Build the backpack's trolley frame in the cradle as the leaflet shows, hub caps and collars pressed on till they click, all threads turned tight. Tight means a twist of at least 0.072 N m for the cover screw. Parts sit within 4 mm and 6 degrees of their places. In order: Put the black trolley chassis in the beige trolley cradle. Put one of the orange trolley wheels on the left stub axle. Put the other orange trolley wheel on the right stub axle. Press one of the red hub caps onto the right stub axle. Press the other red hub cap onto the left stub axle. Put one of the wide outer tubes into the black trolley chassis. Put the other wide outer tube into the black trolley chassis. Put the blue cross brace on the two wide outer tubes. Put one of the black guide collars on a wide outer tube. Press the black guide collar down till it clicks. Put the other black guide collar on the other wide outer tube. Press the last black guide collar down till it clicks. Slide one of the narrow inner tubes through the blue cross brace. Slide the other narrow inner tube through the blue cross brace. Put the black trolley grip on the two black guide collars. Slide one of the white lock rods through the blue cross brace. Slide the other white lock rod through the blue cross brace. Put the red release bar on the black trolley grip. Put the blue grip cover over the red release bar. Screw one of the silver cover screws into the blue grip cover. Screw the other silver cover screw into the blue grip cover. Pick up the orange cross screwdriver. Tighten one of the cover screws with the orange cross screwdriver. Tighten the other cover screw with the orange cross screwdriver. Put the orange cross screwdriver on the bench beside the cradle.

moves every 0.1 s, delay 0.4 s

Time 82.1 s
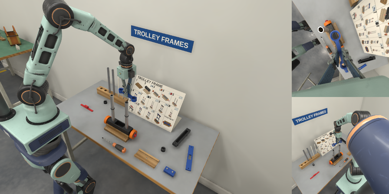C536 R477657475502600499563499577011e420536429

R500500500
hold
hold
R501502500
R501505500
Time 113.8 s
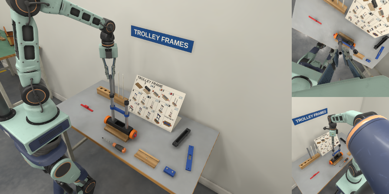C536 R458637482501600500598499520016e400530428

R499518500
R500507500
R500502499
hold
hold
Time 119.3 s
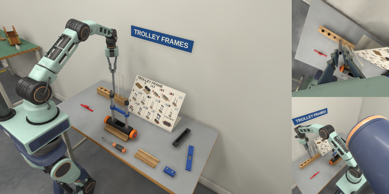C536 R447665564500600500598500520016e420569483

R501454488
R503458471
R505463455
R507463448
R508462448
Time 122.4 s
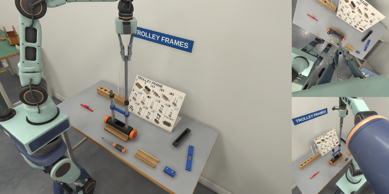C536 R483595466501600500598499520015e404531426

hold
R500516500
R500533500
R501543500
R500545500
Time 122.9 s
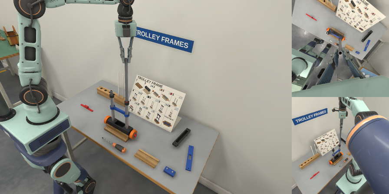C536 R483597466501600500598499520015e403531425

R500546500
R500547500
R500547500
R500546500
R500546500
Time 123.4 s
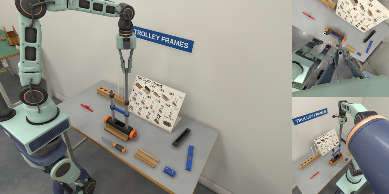C536 R483619466501600500598499520016e405531426

R500547500
R500545500
R500541499
R500529499
R500518500
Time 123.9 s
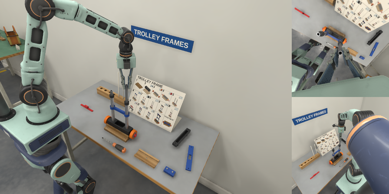C536 R483643466501600500598499520015e413534430

R499508500
hold
hold
hold
R500501500500500501514
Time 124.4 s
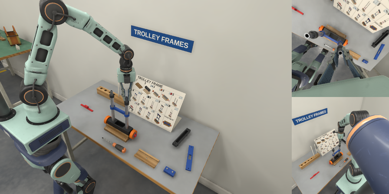C536 R483660466501600500598499520016e419537433

hold
R500501500500500500500
hold
hold
hold
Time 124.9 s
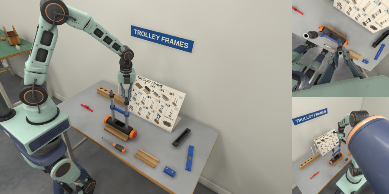C536 R483660466500600500598500520022e420537433

hold
hold
R501482500
R505467499500501500526
R525472498501506499500
R546490499502511499500
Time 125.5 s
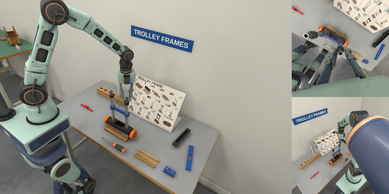C536 R483660466501600501598499520030e419537433

R552517506503515499500
R545539514503516498500
R538550516503517497500
R535554514504517497500
R533557511504516498500
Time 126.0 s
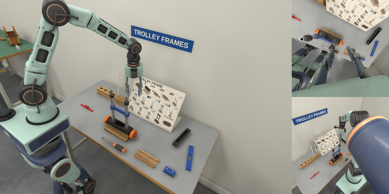C536 R499652467502600503600498505056e426540434

R532559509504516498500
R531558508505517497500
R529556507505516497500
R525548506504514498500
R519536505503511499500
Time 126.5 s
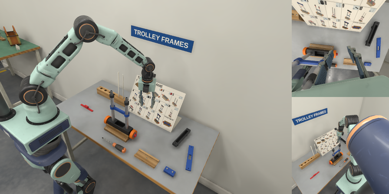C536 R519685475506599508596496471056e448560444

R510520502
hold
hold
R499500501500500499500
hold
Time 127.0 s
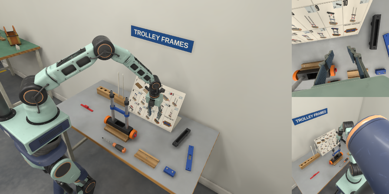C536 R529704478509599512588497453056e459578447

hold
hold
B500497500
B500491500
B500484500
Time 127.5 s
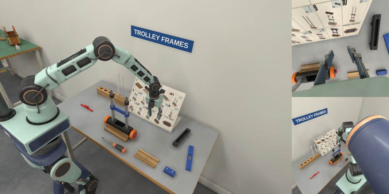C536 R529704478510599512588496453056e459577447

B500479500
B500474500
B500470500
B500467500
B500466500
B500466500
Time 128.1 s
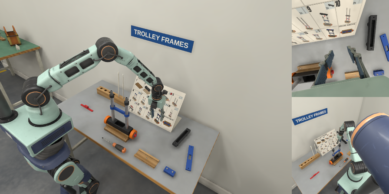C536 R536704473511599512588496453056e466577442

B500467500
R500500500 B500468500
B500471500
B500476500
B500481500
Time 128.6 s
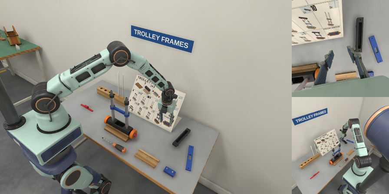C536 R550704464510599512588496453056e482577432

B500487500
B500493500
hold
hold
hold
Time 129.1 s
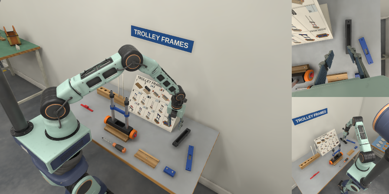C536 R562704456510599512588497453056e492577425

hold
hold
R510508502501504500500
R520518504502509500500
R529527505504512500500
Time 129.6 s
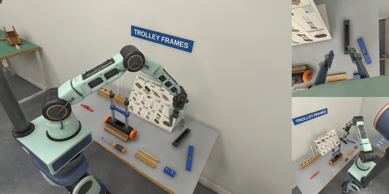C536 R563704456510599512588496453056e492577425

R533530507504514499500
R526528505503511499500
R515524504502506499500
R507513501501503499500
R503504501
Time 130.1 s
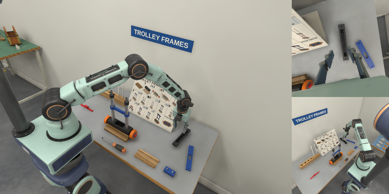C536 R574714458512598514579499439056e498593426

hold
hold
R500508500501500500500
R500516500
R500519500
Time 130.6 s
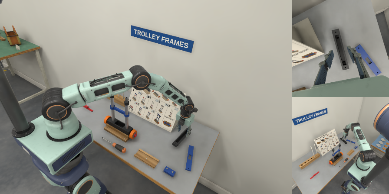C536 R578721460514598515576500435056e500601427

R500517500
R500514500
R500511500
R500506500
R500503500
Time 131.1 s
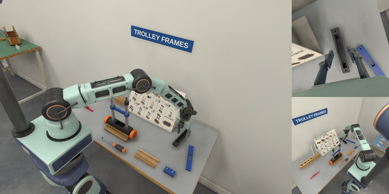C536 R578729460513598516576500435056e502607426

hold
hold
R500500500500500500463
hold
hold
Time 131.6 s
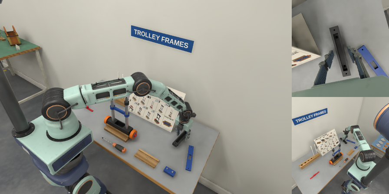C536 R578731460513598516576500435056e502610426

hold
hold
hold
hold
hold
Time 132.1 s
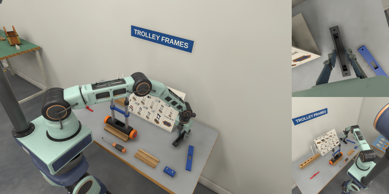C536 R578731460513598516576500435032e502610426

R498484500
R494469501500501500500
R481459505500507501500
R467458508499514502500
R459457510498518503500
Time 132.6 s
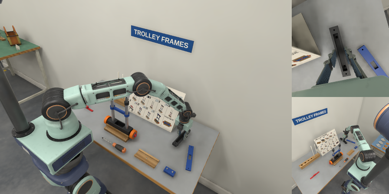C536 R578729460514598516576500435031e502607426

R456458511499518503500
R455458511499519503500
R455458511499519503500
R456458511499519502500
R456459511499519502500
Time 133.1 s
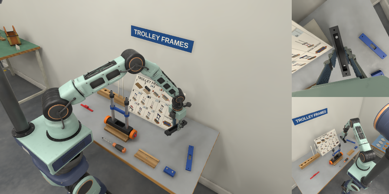C536 R558704464515598511554501416031e489578434

R455458511499519502500
R456458511498518501500
R456458512498519501500
R455458513499519501500
R456458513499519500500
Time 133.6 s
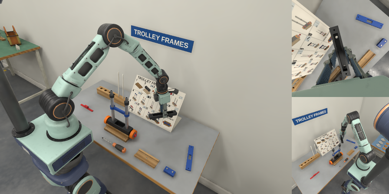C536 R536683468516599506525501403031e464556441

R457459512499519500500e452482496
R455461512499519500500e455484492
R452462512499519500500
R449466509499519499500
R445472505498519499500
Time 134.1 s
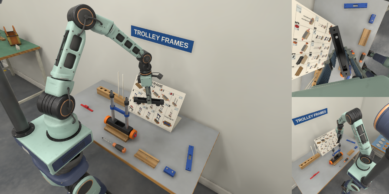C536 R510658474517598498486500401031e436542439

R443482501498519499500
R445491497499518499500
R457502496499512499500
R472509497499507500500
R487508499500503500500
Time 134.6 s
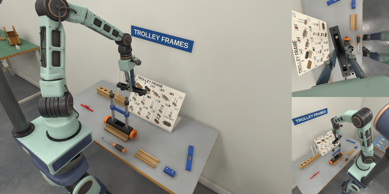C536 R484644476518598491456500410031e417534426

R496503500
hold
hold
hold
hold
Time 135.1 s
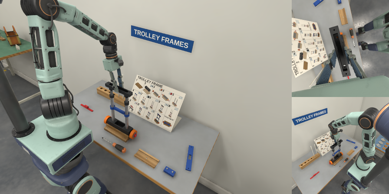C536 R470647473518598489445501417031e414532420

R500502500499500500500
R500506501499500501500
R500509501
R501511500
R500512499
R500512500
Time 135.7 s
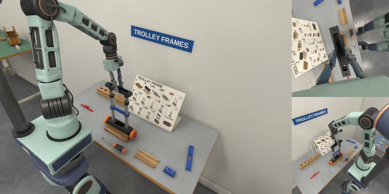C536 R470647474518598488445500416031e414533422

R500507500
hold
hold
hold
R499502500500500500515
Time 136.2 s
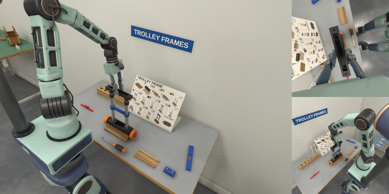C536 R470653474518598488445500416031e413534426

hold
hold
hold
hold
hold
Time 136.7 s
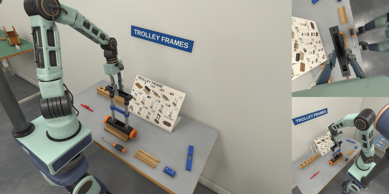C536 R470654474518598488445500416044e413534426

hold
R500484501
R500469505500500500486
R498472523501500502500
R497484545501500503500
R496495559501500503500
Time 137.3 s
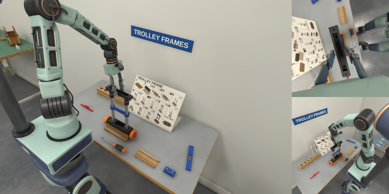C536 R470651474518598488445500416046e413533424

R495502562502500503500
R495506561503500504500
R495508561504500504500
R494509561504500503500
R493509561504500503500
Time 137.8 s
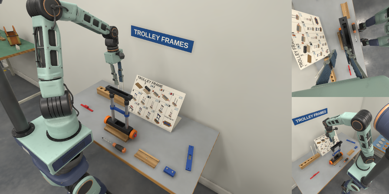C536 R468643494514599490445499417032e412539438

R493511561504500504500
R493513561504500504500
R493514560504500503500
R492515557504500503500
R494518543
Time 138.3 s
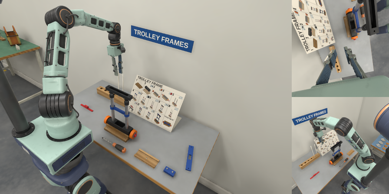C536 R463647527506600494445499417032e416556460

R497518529503500502500
R498511514
R500503504
hold
hold
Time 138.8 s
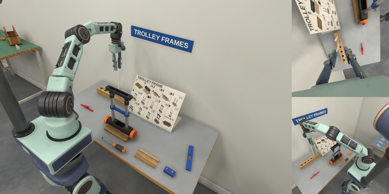C536 R457656554501600498445498416032e425579475

R501506500
R502512500
R502515500500501499500
R501514500
R500511500
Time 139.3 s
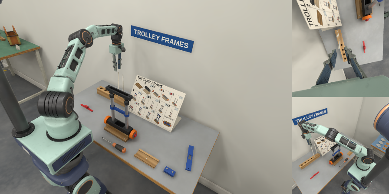C536 R457658557500600500445499416032e425580476

R500508500
R500504500
R499502500
hold
R500500500500500500468
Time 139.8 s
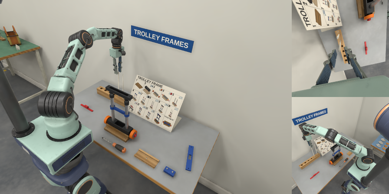C536 R458665556500600499444500417032e425582476

hold
hold
hold
hold
hold
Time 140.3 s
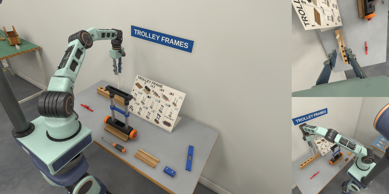C536 R458666556500600500444500417030e424582476

hold
hold
hold
hold
R500484500
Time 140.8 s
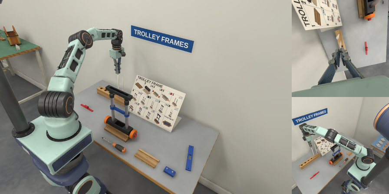C536 R458666556500600499444500417006e424582476

R500467500
R500456500
R500455499
R501453497
R501454492
R502452480
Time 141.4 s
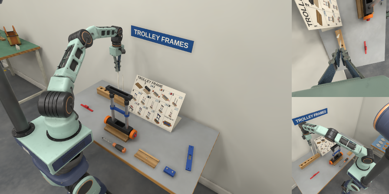C536 R458656556501600500444500417006e425578475

R503451468e487461477
R503450461e485459472
R503452461
R503453461
R502452459
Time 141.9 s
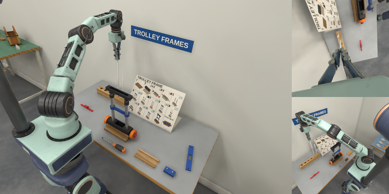C536 R459631551501600500444500417006e425566467

R502451458
R502451459
R501453459
R499456457499500499500
R497460453
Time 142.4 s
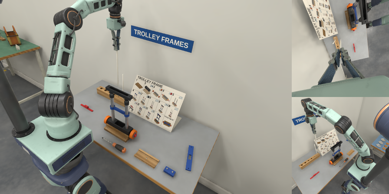C536 R461604529501600500444501417006e421547450

R494464449
R491477446
R488491446
R488504458
R492512474
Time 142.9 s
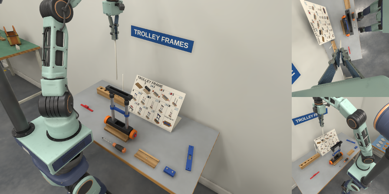C536 R461578502502600501444501417006e419535428

R496511489
hold
hold
hold
R500502500
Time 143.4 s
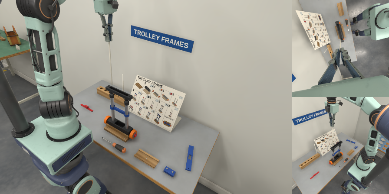C536 R458578482502600500444501417006e421529404

R499505499
R499509499
R500512500
R500513501
R500512500
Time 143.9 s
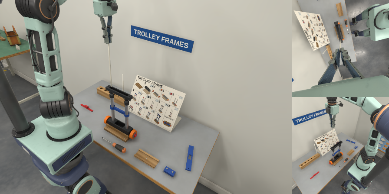C536 R457579482502600500444501417006e421529404

R500507500
R500502500
R500500500
hold
R500502500
